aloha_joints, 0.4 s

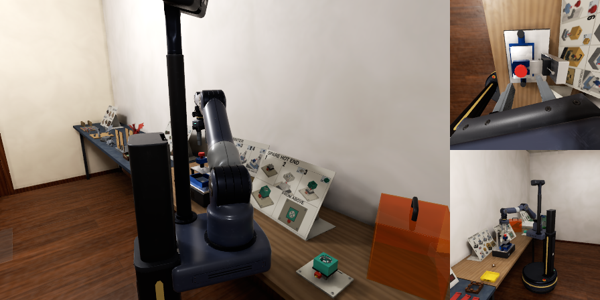R joints -84 59 28 0 93 139, 123 635 312, 1 0 -100, 82 58 1, 47. Torso joints 580. Base. Camera -170 -699 649, 28 92 -27, 95 -30 -1
[-1.472, 1.032, 0.481, -0.005, 1.623, 2.428, 0.43, 0.580, 0.000, 0.000, 0.000]

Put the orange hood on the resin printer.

[-1.388, 0.710, 0.965, -0.016, 1.279, 2.240, 0.43, 0.580, 0.000, 0.000, 0.000]
